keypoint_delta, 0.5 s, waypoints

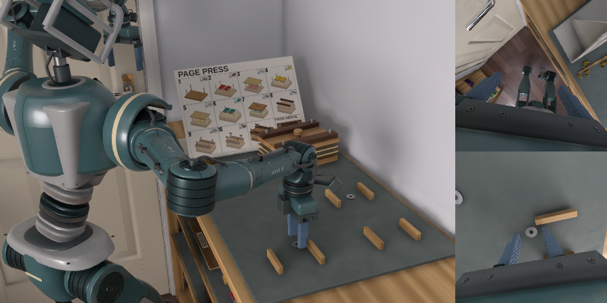R 136 673 942, 1 100 -1, 30 -1 -95, 42. L -340 398 1511, 0 100 0, 84 0 -54, 110. Base. Camera 708, -2 43 90, 100 4 0

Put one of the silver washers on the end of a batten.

R501515500505500478491501522 L500500500
